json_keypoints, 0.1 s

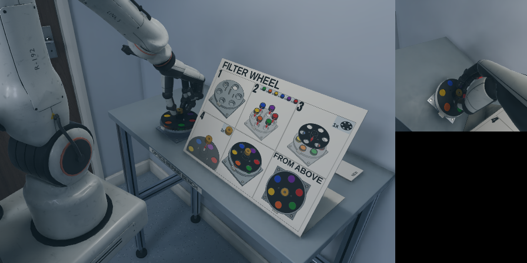R 527 45 944, -1 0 -100, 99 -12 -1, 29, tips 21 43 176, 34 93 177, 9 92 177, -14 57 93, -30 55 84. Base. Camera -191 -490 1408, 71 46 -53, 55 -84 0
{"arm": {"points": [528.8, 45.4, 1063.7, 502.9, 48.1, 944.0, 551.3, 42.3, 943.4], "thumb": [21.4, 42.6, 175.6], "index": [33.7, 93.3, 177.3], "middle": [8.9, 91.8, 177.3], "ring": [-14.2, 56.7, 93.2], "little": [-29.9, 55.3, 83.9]}, "base": [0.0, 0.0, 0.000]}

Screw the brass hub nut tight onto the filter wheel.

{"arm": {"points": [527.2, 44.5, 1064.1, 503.5, 47.5, 944.3, 548.4, 41.9, 943.8], "thumb": [21.4, 44.1, 176.2], "index": [33.7, 90.9, 177.8], "middle": [8.9, 87.9, 178.0], "ring": [-14.3, 56.8, 94.1], "little": [-29.4, 55.4, 84.6]}, "base": [0.2, 0.0, 0.000]}
